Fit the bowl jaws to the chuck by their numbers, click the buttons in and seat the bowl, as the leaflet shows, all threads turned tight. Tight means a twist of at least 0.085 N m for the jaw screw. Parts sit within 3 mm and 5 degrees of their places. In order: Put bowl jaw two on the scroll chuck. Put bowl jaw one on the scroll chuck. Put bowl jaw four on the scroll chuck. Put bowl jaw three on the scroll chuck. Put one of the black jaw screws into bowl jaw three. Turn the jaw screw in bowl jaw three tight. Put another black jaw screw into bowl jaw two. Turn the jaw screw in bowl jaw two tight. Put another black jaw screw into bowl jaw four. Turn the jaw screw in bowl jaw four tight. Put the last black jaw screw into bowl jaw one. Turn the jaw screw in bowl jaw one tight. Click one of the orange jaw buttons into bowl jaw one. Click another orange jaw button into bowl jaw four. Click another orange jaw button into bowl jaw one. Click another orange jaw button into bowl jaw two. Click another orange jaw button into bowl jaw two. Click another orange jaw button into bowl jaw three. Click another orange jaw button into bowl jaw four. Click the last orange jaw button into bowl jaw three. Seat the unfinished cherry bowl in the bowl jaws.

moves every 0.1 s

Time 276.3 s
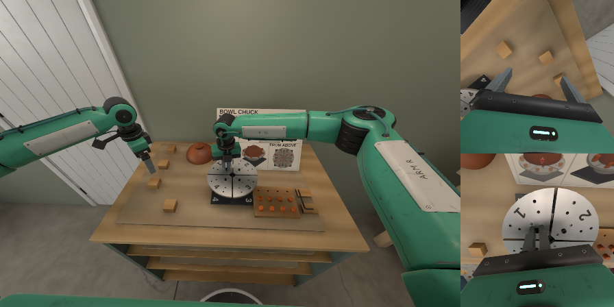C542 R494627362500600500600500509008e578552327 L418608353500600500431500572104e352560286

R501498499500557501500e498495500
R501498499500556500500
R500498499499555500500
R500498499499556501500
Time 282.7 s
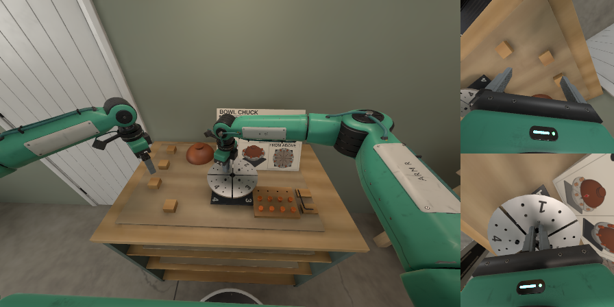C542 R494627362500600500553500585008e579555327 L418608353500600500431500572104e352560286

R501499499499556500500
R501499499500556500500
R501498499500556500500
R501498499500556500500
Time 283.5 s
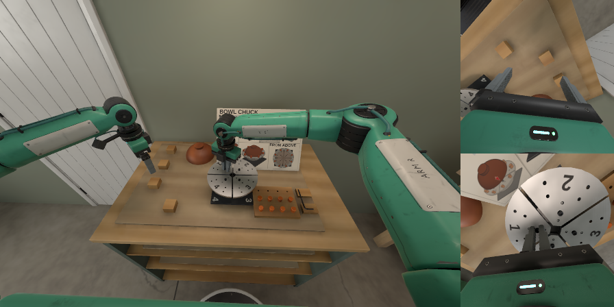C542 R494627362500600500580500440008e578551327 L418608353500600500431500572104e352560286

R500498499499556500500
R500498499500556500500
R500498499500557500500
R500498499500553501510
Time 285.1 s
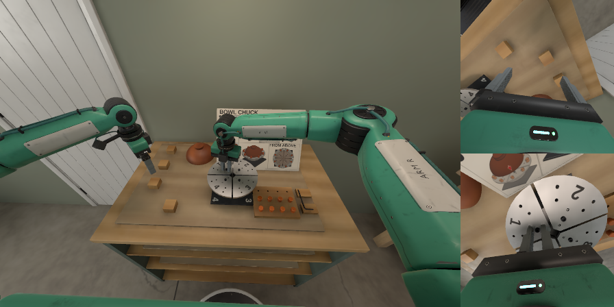C542 R494627362500600500596500471016e578552327 L418608353500600500431500572104e352560286

R501499499501444499500
R501499499500444500500
R501499499500444500500
R501499499500443500500
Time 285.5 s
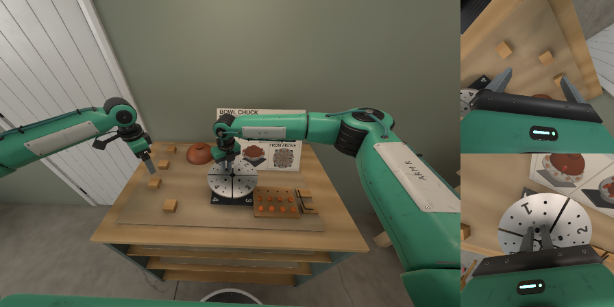C542 R494627362500600500580500560016e579554327 L418608353500600500431500572104e352560286

R501499498501443500500
R501499499501444500500
R501499499500445500500e499501500
R501499499500444500500
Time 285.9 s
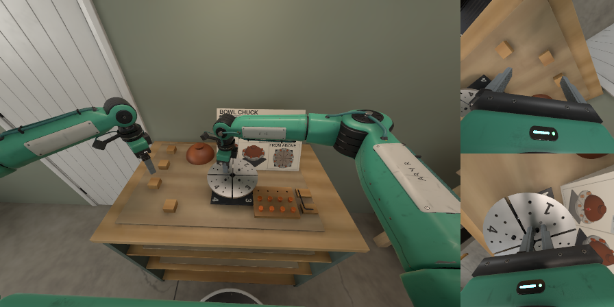C542 R494627362500600500509500600016e579555327 L418608353500600500431500572104e352560286

R501499499501444500500
R501500499501444500500
R501499499500444500500
R501499499500445500500
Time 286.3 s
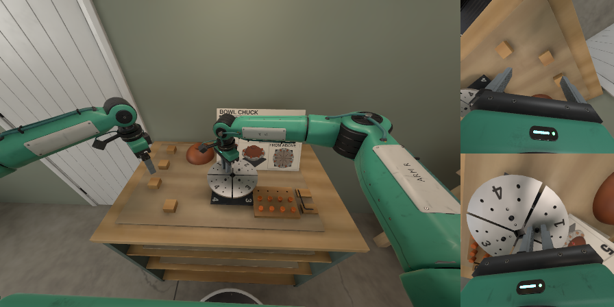C542 R493627362500600500432500573016e579556327 L418608353500600500431500572104e352560286

R501499499500445500500
R502499499501444500500
R502499499501443500500
R501499498501443500500
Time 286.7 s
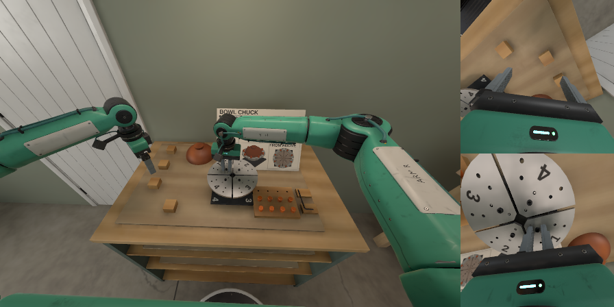C542 R494627362500600500400500498016e580558327 L418608353500600500431500572104e352560286

R501499499500445500500
R501499499500449500500e496500501
R500499499500467500500
R500499499501488500500
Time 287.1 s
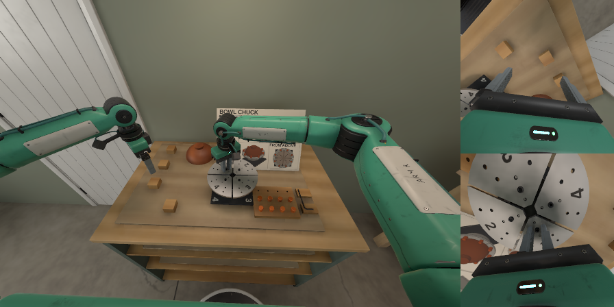C542 R493627362500600500418500442016e579557327 L418608353500600500431500572104e352560286

hold
R502499499500500500500
hold
hold
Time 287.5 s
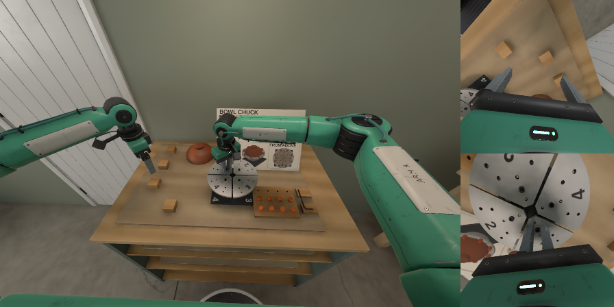C542 R494627362500600500419500442016e580557327 L418608353500600500431500572104e352560286

R501499498500500500484
hold
R501499499
hold
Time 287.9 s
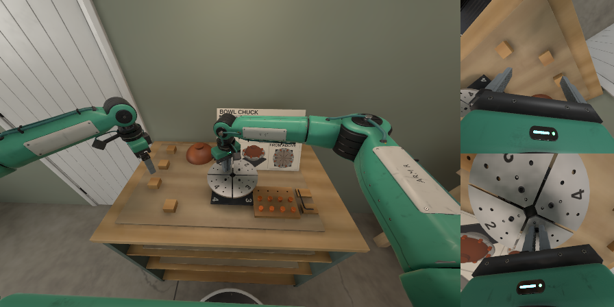C542 R494627362500600500419500442008e580557327 L418608353500600500431500572104e352560286

R501499499500504500500
R501499499500523500500
R501499499500544500500
R501499499500553500500
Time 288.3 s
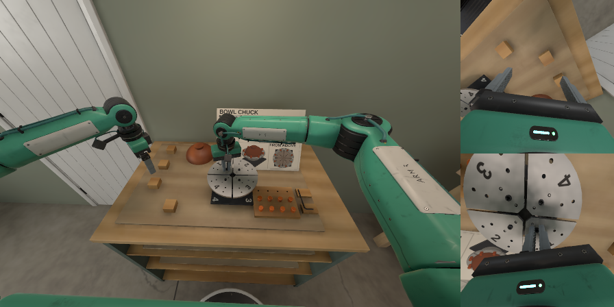C542 R494627362500600500404500472008e579557327 L418608353500600500431500572104e352560286

R501499499500556500500
R501499499499556500500
R501499499499556501500
R501499499500557501500e499497500
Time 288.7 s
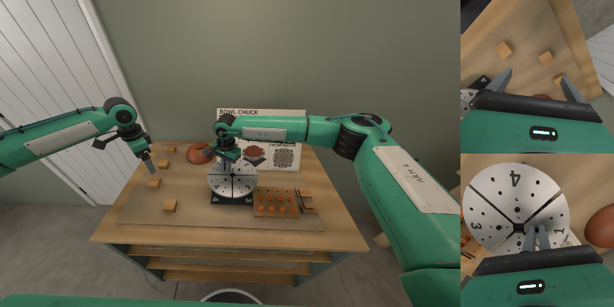C542 R494627362500600500421500561008e579557327 L418608353500600500431500572104e352560286

R501499499500556500500
R501499499500555500500
R501499499500556500500
R501499499500556500500
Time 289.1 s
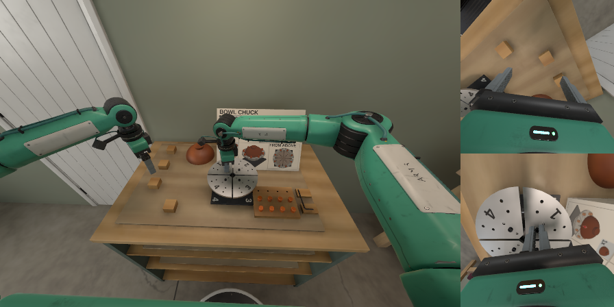C542 R494627362500600500492500600008e579556327 L418608353500600500431500572104e352560286

R501499499500555501500e499497500
R501499499499556501500
R501499499499556500500
R501499499500556500500
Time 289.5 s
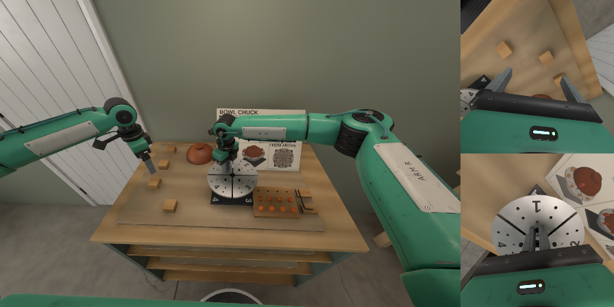C542 R494627362500600500569500573008e579554327 L418608353500600500431500572104e352560286

R501499499500556500500
R501499499500556500500e497495500
R501499499499556500500
R501499499499556500500
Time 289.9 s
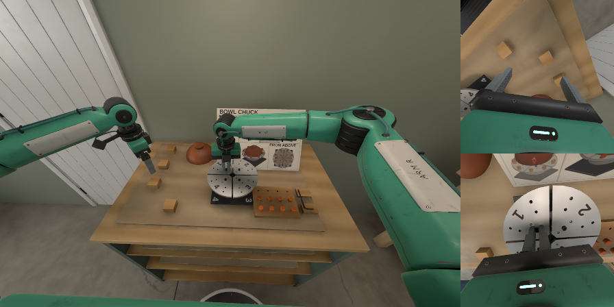C542 R494627362500600500600500497008e578552327 L418608353500600500431500572104e352560286

R501498499500556500500
R501498499500555500500
R500498499500556500500
R500498499500556500500e496494500
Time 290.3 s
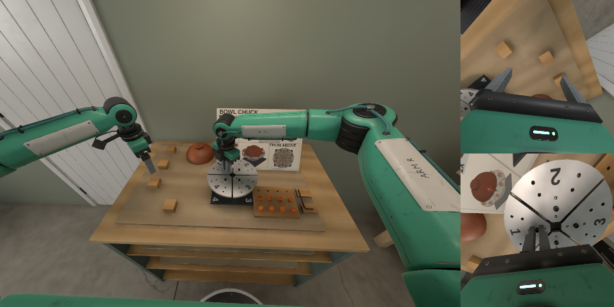C542 R494627362500600500565500424008e578551327 L418608353500600500431500572104e352560286

R500498499500555501500
R500498499500556501500
R500498499499552501510
R500498499500533500508
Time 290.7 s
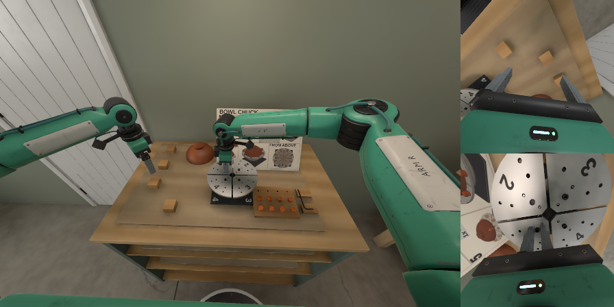C542 R493627362500600500494500400018e577548327 L418608353500600500431500572104e352560286

R501499499500512500500
hold
R502499499500496500500
R501499498500477500500
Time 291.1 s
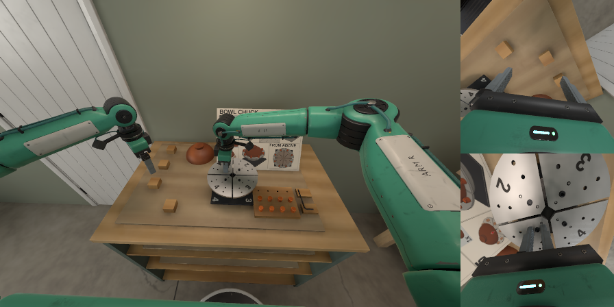C542 R494627362500600500496500400016e577548327 L418608353500600500431500572104e352560286

R501499498500456500500
R501499499500446500500
R501499499501444500500
R501499499501443500500e501504500
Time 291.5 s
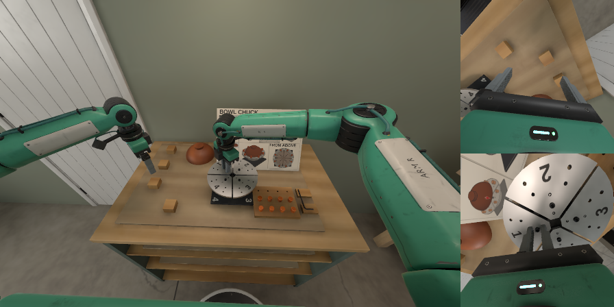C542 R494627361500600500568500427016e578551327 L418608353500600500431500572104e352560286

R501499499501444500500
R501499499500444500500
R501500499500444500500
R501499499501444500500
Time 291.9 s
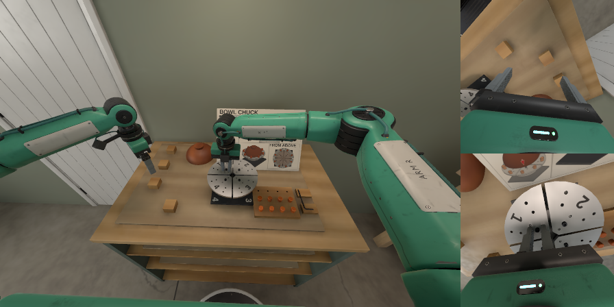C542 R494627362500600500600500502016e578552327 L418608353500600500431500572104e352560286

R501499499501444500500
R501499499501444500500
R501499499500444500500
R501499499500444500500e499501500
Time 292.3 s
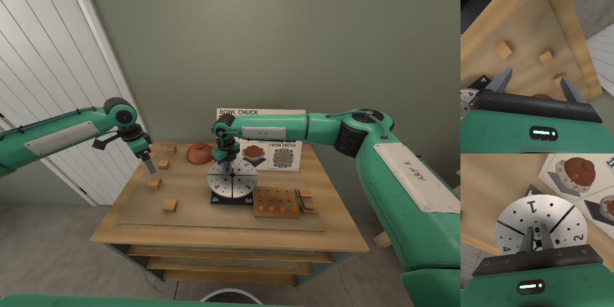C542 R494627362500600500573500568016e579554327 L418608353500600500431500572104e352560286

R501499499501444500500
R501499498501444500500
R501499498500444500500
R501499499500444500500
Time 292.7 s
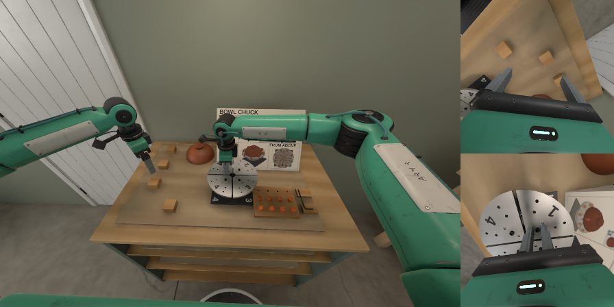C542 R494627361500600500488500599016e579555327 L418608353500600500431500572104e352560286

R501499500501444500500
R501499499501444500500
R501499499500444500500
R501499499500444500500
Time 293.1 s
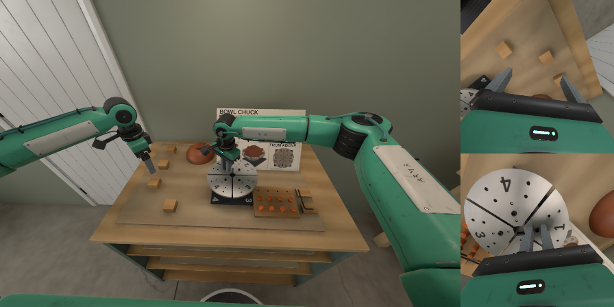C542 R494627362500600500425500566016e579557327 L418608353500600500431500572104e352560286

R501499499501443500500
R502499499501444500500
R502499499500448500500e499499500
R501499499500467500500
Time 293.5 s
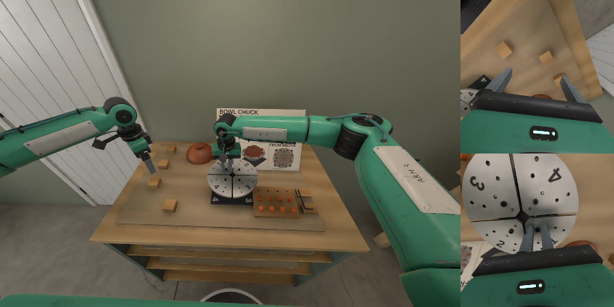C542 R494627362500600500401500484016e580557327 L418608353500600500431500572104e352560286

hold
hold
hold
R501500499500500500484
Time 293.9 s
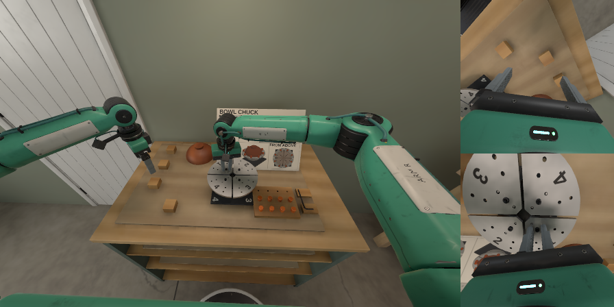C542 R494627362500600500402500480014e579557327 L418608353500600500431500572104e352560286

hold
hold
hold
R501499498500512500500
R501499498500532500500
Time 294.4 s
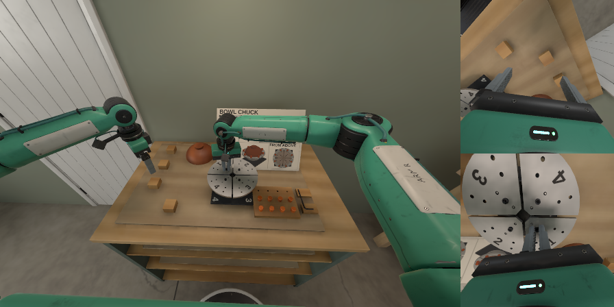C542 R494627362500600500401500487008e579557327 L418608353500600500431500572104e352560286

R501499498500546500500
R501499498500551500500
R501499498499552500500
R501499499499552500500
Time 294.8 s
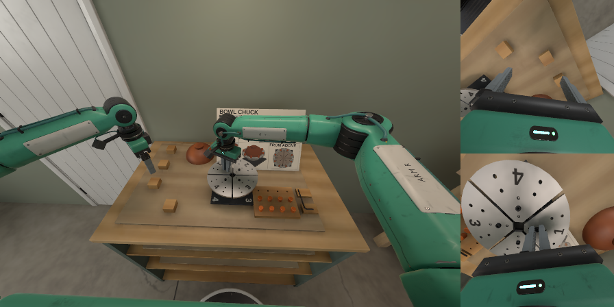C542 R494627362500600500417500556008e579556327 L418608353500600500431500572104e352560286

R501499499499552500500
R501499499500552501500
R501499499500552501500
R500499499500552500500e498497500
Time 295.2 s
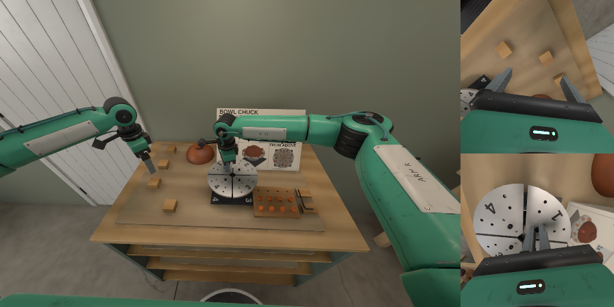C542 R494627362500600500471500596008e579556327 L418608353500600500431500572104e352560286

R500499499500552500500
R500499499500552500500
R500499499500552501500
R500499499500552501500e498496500
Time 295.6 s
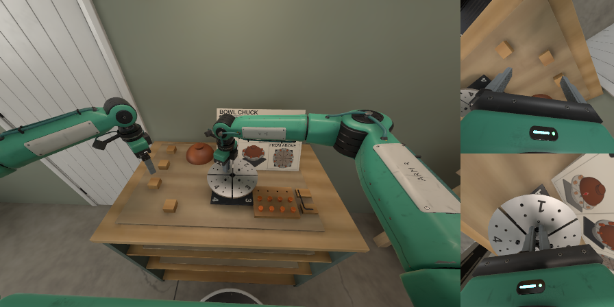C542 R494627362500600500555500584008e579555327 L418608353500600500431500572104e352560286

R501499499499552501500
R501499499499552500500
R501499499500548500500
R500499499500539500500
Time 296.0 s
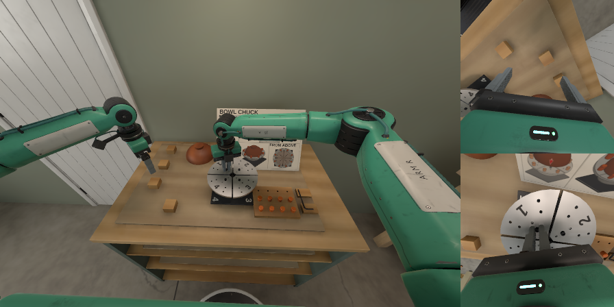C542 R494627361500600500597500524008e579553327 L418608353500600500431500572104e352560286

R501499499500532500500
R501499499500530500500
R501499499500530500500
R501499499500531500500
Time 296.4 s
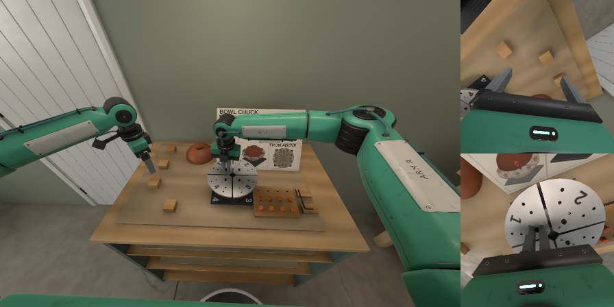C542 R494627362500600500597500477008e578552327 L418608353500600500431500572104e352560286

R501499499500530500500
R501499499500531500500e497495500
R501499499500527500500
R500499499500519500500
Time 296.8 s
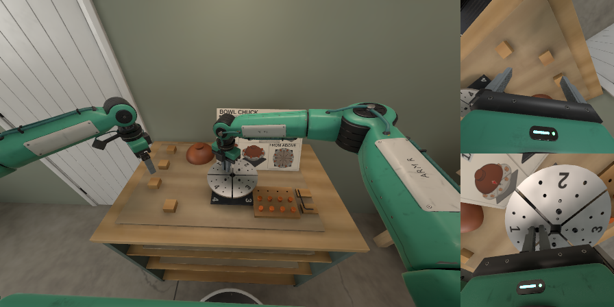C542 R494627362500600500581500442009e578550327 L418608353500600500431500572104e352560286

R501499499500511500500
R501499499500506501500
R501499499500503501510
R501499499500501500507
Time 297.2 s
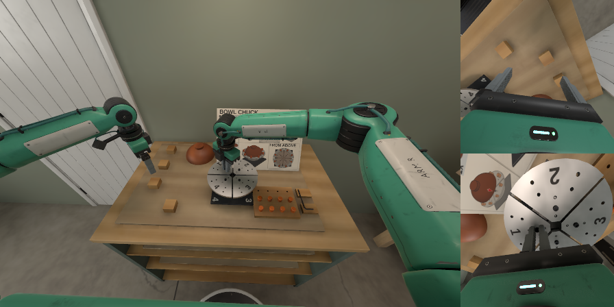C542 R494627362500600500571500430015e578550327 L418608353500600500431500572104e352560286

hold
hold
hold
hold
R501488499
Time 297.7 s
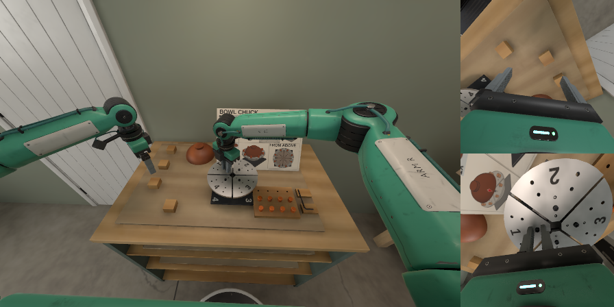C542 R494627362500600500571500430015e578550327 L418608353500600500431500572104e352560286

R503479497500498500503
R514479488501486500500
R528485478501473500503
R539492472500464500500
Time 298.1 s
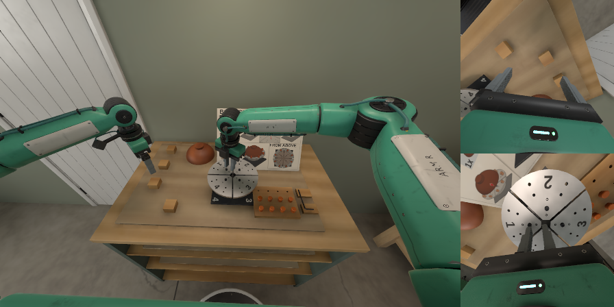C542 R500619357500600500584500446021e586546325 L418608353500600500431500572104e352560286

R544497468500459500504
R544500466500457500500
R544501466500457500503
R542506468500458499500
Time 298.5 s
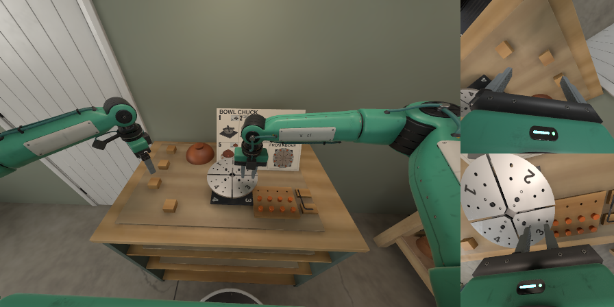C542 R518619343499600500600500505028e606546317 L418608353500600500431500572104e352560286

R539513471500461499500e536506480
R526524480500473499500
R511531491500486500500
R502531498
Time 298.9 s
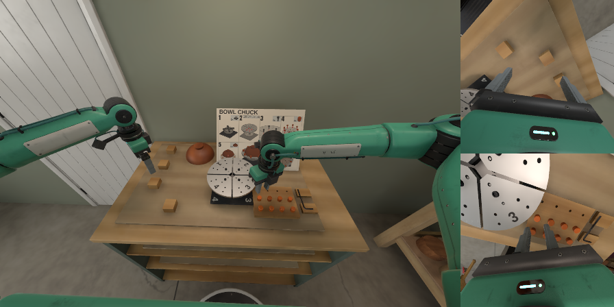C542 R529628335500600500589500545028e616551312 L418608353500600500431500572104e351560287

R499524501
R499513500
R500503499500500500500
hold
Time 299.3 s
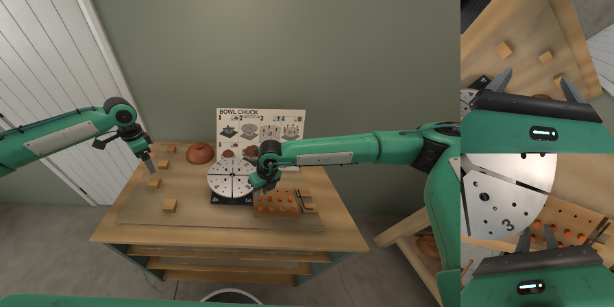C542 R529635335500600500589500546028e615555312 L418608353500600500431500572104e352560286

hold
R500507500
R500514500
R501516500
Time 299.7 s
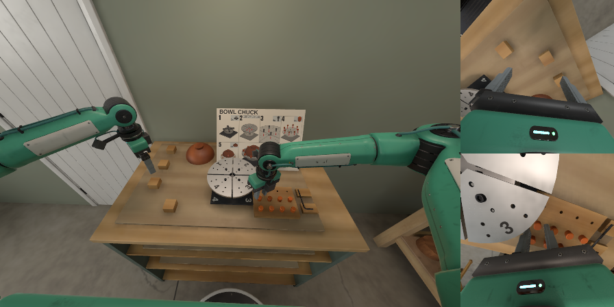C542 R528637336500600500589500546028e615556313 L418608353500600500431500572104e352560287

R501514499
R501509499
R501504499
R501501499
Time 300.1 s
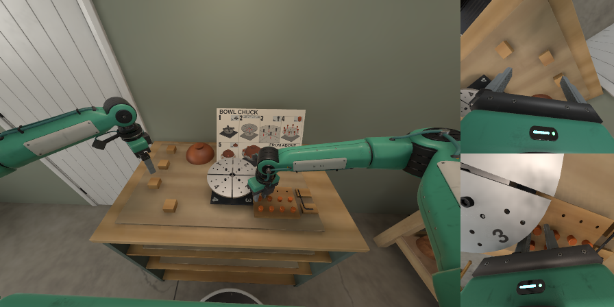C542 R528643336500600500589500546028e614559313 L418608353500600500431500572104e351560286

hold
R501500499500500500471
hold
hold
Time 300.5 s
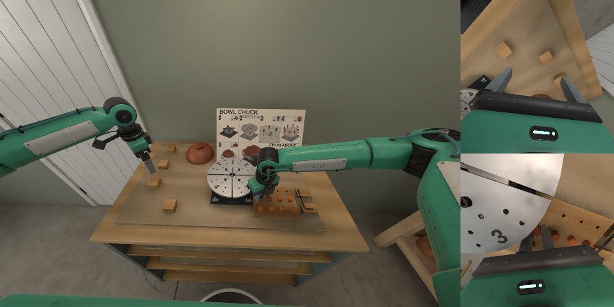C542 R529643336500600500589500546017e614559313 L418608353500600500431500572104e352560286

R500499499
hold
hold
hold
R501494499
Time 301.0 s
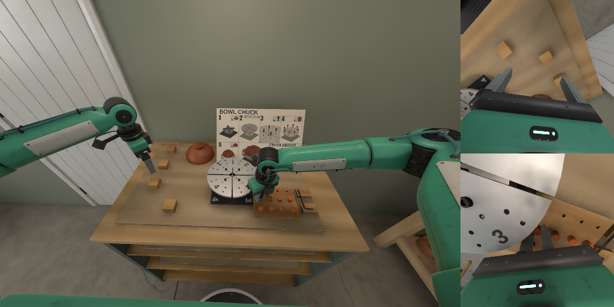C542 R528643336500600500589500546017e614559313 L418608353500600500431500572104e352560286

R501487499e499492500
R502476498e502484498
R502466497
R499456501
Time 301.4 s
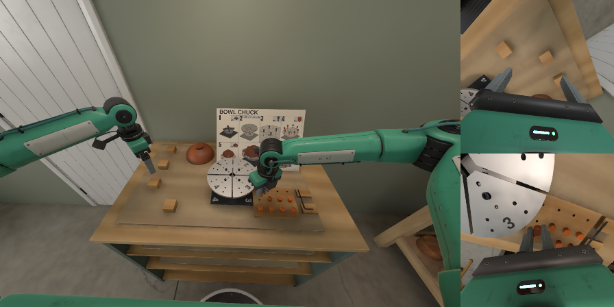C542 R529634335500600500589500546016e616553312 L418608353500600500431500572104e352560286

R494451508
R481459521
R469474534
R462488541
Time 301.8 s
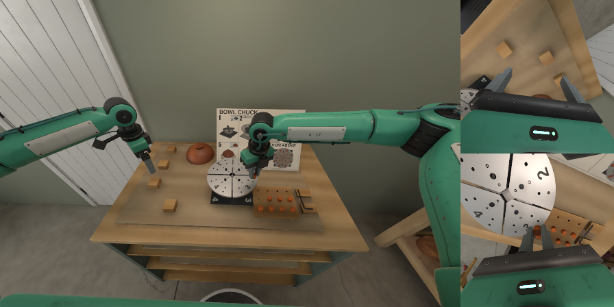C542 R519616347500600499589500546016e608546316 L418608353500600500431500572104e351560287

R461496543
R461499543e451503520
R461500542
R463500541
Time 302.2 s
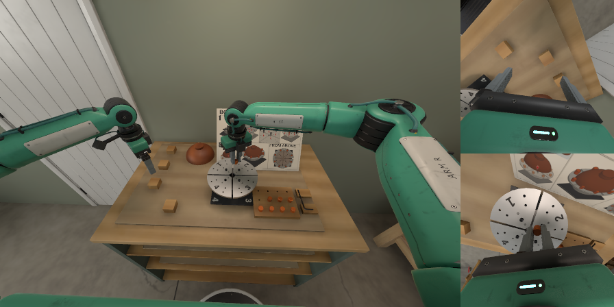C542 R502616366501600499589500546016e587547324 L418608353500600500431500572104e352560286

R467501537
R476505526
R487509514
R496506506
